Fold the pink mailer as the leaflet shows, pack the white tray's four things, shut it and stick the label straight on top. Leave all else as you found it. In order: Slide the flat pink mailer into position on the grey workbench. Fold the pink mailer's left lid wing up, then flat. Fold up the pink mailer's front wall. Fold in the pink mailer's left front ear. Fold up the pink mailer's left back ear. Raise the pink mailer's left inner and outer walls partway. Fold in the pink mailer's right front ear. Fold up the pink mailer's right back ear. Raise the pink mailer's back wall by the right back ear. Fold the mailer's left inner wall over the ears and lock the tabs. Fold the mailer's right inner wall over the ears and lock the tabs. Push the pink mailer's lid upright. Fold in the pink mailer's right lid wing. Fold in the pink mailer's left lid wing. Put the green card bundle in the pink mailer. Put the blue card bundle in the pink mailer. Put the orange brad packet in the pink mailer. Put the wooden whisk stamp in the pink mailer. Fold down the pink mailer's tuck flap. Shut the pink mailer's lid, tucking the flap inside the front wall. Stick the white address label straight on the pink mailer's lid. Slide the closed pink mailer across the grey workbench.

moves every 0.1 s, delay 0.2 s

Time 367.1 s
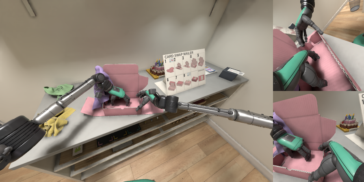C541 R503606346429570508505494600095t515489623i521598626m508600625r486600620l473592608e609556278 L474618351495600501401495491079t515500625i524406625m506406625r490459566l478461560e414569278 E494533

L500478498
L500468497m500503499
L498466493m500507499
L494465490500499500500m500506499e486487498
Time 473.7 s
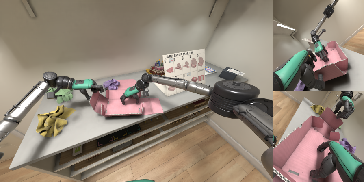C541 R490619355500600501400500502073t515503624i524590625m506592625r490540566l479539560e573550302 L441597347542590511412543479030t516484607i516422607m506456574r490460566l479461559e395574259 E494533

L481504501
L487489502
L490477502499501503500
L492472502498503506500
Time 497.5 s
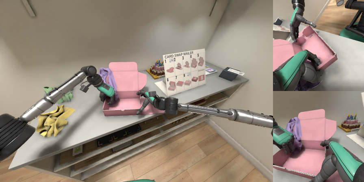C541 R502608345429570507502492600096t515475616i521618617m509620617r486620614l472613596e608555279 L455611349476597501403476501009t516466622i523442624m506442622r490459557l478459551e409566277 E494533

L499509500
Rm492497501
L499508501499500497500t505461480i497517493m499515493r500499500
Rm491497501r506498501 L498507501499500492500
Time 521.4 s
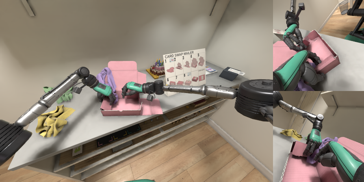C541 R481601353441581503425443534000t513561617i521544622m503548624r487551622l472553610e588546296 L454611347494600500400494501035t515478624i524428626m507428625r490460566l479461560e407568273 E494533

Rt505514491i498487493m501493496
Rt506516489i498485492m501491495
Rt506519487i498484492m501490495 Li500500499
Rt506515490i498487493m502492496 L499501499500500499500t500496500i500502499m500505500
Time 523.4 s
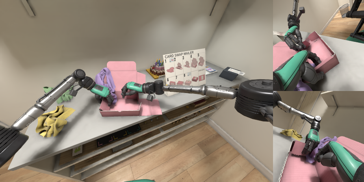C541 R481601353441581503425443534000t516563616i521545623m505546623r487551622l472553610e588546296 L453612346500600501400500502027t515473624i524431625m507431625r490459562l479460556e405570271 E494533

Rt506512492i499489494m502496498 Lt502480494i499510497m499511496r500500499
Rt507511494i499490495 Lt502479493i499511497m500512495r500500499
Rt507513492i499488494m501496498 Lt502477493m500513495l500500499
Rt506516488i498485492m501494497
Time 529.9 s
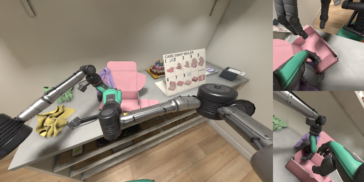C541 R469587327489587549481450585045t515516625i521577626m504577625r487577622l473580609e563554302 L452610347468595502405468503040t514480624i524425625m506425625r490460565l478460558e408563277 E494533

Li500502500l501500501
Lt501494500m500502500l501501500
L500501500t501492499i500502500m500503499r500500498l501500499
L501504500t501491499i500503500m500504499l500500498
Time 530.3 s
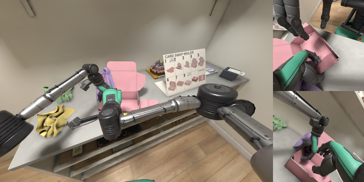C541 R469587327489587548481450585045t515516625i521577626m504577625r487577622l473580609e563554302 L452609347466594501406466504038t515479624i524426625m507426625r490460566l479461559e409563277 E494533

L502507500500500499500t500491498i500503499m500505499r500500497
L501508499500500497500t500490498i500504499
L500507500500500496500t501489498m499504500l501500499
L500507500500500497500t501487498i499503500r500499499
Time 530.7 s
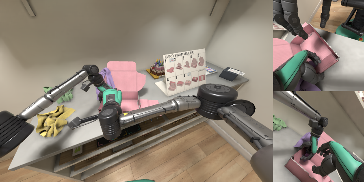C541 R469587327489587549481450585045t515516625i521577626m504577625r487577622l473580609e563554302 L453611347468595502405467504032t515477624i524430624m507430624r490460563l478460557e409564277 E494533

L500508500499500497500t501486497m500503500r500499498l500500499
L499508500499500496500t501484497i499503500m500504500
L499508500499500495500t501483496i500504499m500505499l500500499
Lt501482496i500504499
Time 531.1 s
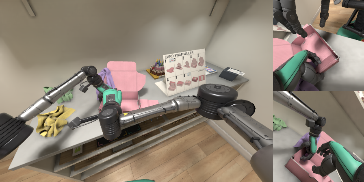C541 R469587327489587549481450585045t515516625i521577626m504577625r487577622l473580609e563554302 L453612348473596501404473504030t515477624i523432625m506432624r490459562l478460556e408565276 E494533

Lt501480495i500504499m500505499r500500499
L500506500500500500500
Lt502478494i499505499m500506499l500499499
hold
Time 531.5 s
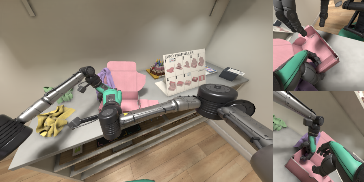C541 R469587327489587549481450585045t515516625i521577626m504577625r487577622l473580609e563554302 L453612348476597502403476503028t515476624i523433624m506433623r490459561l478460555e408565276 E494533

R497503501501501500500 Lt502476494i499506499m500507499r500500499
R488511501501502501500 Lt502475493i500507499m499507498
R478520500502503501500 Lt502473492i500507498m499508498l501500499
R474525500502504501500 Lt502472491i499508497m499509497
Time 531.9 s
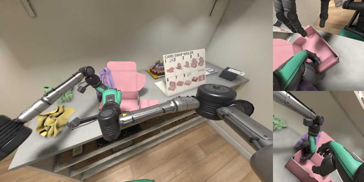C541 R467588327490586550482449584045t515516625i521577626m504577625r487577622l473580609e560556302 L452612348476597502403476503028t515476624i523434624m506433624r490459560l478459555e408565276 E494533

R476526500502504500500e469512495 Lt502471491i499509498m500510497r500499499
R483525501e478509496 Lt503470490i499509498
R491522502e488508496
R497516506e496506498 Lt503468489i499511497m500512496r500500499l500500499
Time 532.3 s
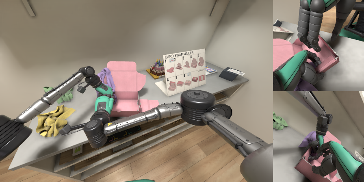C541 R457599327492585552486447584045t515516625i521577626m504577625r487577622l473580609e548561300 L453612348477597502403477503027t515476624i523434624m506434624r490458559l479459554e408565276 E494533

R498509510e499502499 Lt503466488
R499504512
R500501511 Lt503464487i498512496m499513495
R501500508 Lt503463486i498513496m499514495r500499499
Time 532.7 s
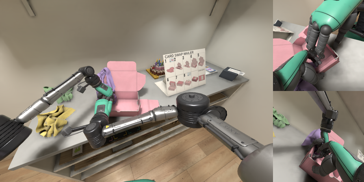C541 R456603330492585552486447584045t515516625i521577626m504577625r487577622l473580609e547562300 L452612348477597502403477503026t516475624i524435625m507434624r490458558l478459553e408565275 E494533

Lt504462485i498514495m499515494l500499499
Rt500502500
Lt504460484i498515495m499516494
Rt500503500 Lt504459483
R500500504 Lt505458482i498516494m500517493r499500499
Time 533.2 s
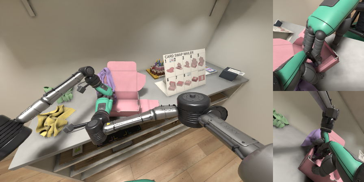C541 R456603332492585552486447584048t515514625i521577626m504577625r487577622l473580609e548562300 L452612348477597502403477503026t515475624i523435624m506434624r490457557l478459552e408565276 E494533

R500500506t500504499 Lt505457481i499517494m500518493
R500500506
R500501506t500506499r500501500 Lt505456479i498518494m499519492l500500499
Rt500508500r500502500
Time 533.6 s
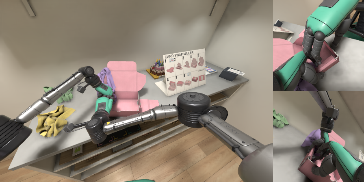C541 R456603332492585552486447584050t515512624i521577626m504577625r487576622l473580609e548562300 L452612348477597502403477503024t515474624i524436624m506434624r489458557l478458552e408565276 E494533

Rt501509500
Rt501510500r500503500
Rt501511500
Rr500503500
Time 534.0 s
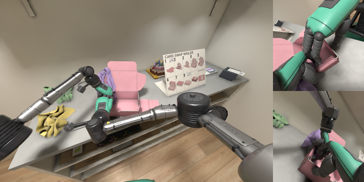C541 R456603333492585552486447584049t515512624i521577626m504577625r487576622l473580609e548562300 L452612348477597501403477503024t515474624i523436624m506435624r489458557l478458551e408565276 E494533

Rt501512499r500503500 Lt505462484i498515495m500516493r500499499
Lt504469490i499511497m500512496
Rt501512499r500503500 Lt503475493i499507498m500509497
Rt502513499 Lt502479495i500506499m500508498
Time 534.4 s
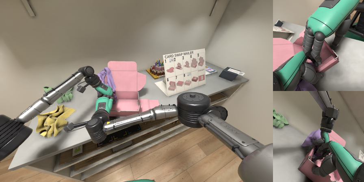C541 R456603333492585552486447584048t515514625i521577626m504577625r487577621l473580609e548562300 L453612348478597501403478503024t514474625i523436625m506435624r490457556l478458551e408565276 E494533

Lt502481495i500504499m500506498
Lt502483496m500505499
Rt501514498 Lt502484496i500503499
Lt501485497i500502500m500504500
Rr501503500 Lt501486497
Rt501514498
R500500504t501507499i500496499m500497500r500498500l500497500 Lt502486497
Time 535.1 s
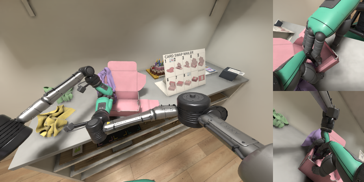C541 R456603332492585552486448584047t515515624i521577626m504577625r488578621l473580609e548562300 L453612348477597502403477503025t514476625i523436625m505435624r490457556l478458551e408565276 E494533

R500499499t500502500i500495500m500495500r500496500l500495500 Lt502487497m501503499
R499498494t500501500r500495500l500495500 Li500501500
R496497492t500507500i500499500m500501500r500494500l500495500
R492496493t501522496i500491498m500496499r500498500l500499500 Lt501487498m500503500
R489497496500498500500t503536489i500483495m500491497 Lr500500501l501500501
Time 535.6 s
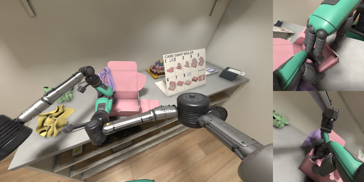C541 R455602330492585552486447584040t515517624i521572625m504573625r488572621l472574609e547562299 L453612348477597502403477503026t515476625i523436625m506435624r490457556l478458551e408565275 E494533

R489499497500495500500t500497501i500502501m500498501e496495501
R489498499500493500500t500489502
R491499498500494500500i500510502
R494502498500496500500t500485503
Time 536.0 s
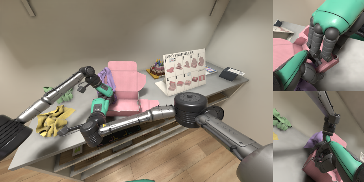C541 R451601329489585552482447583020t515534622i521569625m504570625r488572621l472574609e545561300 L453612348477597502403477503026t514476625i523436625m506435624r490457557l478458552e408565275 E494533

Rt500491502
Rt500498500
Rt500501500
Rt500502500
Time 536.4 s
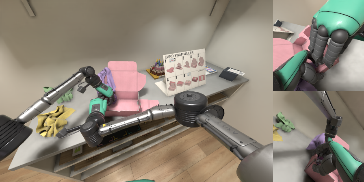C541 R449602329487585552479447582035t515521624i521571625m504571626r488572621l472574609e545561300 L453612348477597502403477503026t514476625i523436625m506435624r490457557l478458552e408565275 E494533

hold
hold
R500500501
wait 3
R499504501
R498507501
R499509500
R500508500
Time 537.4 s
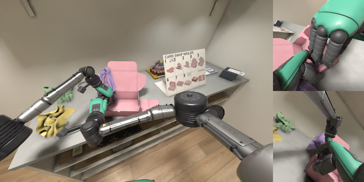C541 R449603329487585552479447582034t515522624i521571625m504571626r488572621l472574609e544562299 L453612348477597502403477503026t514476625i523436625m506435624r490457557l478458552e408565275 E494533

R500507501
R500504501
R499503500m500501500
R499502500
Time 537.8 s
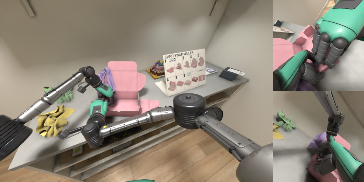C541 R449605329487584552479446582034t515522624i521571625m504571626r488572621l472574609e544563299 L453612348477597502403476503026t514476625i523436625m506435624r490457557l478458552e408565276 E494533

Rm501500500
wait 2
R499502500
R499504500
R499506501
R499507501i500499501m501499500
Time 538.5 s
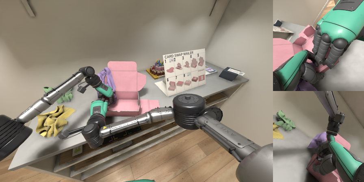C541 R449606329487584552479446582035t515522624i521572625m504572625r488572621l472574609e544563299 L453612348476597502403476503026t514476625i523436625m506435624r490457557l478458552e408565276 E494533

hold
Ri500498500
Rm502498500
Ri499497499
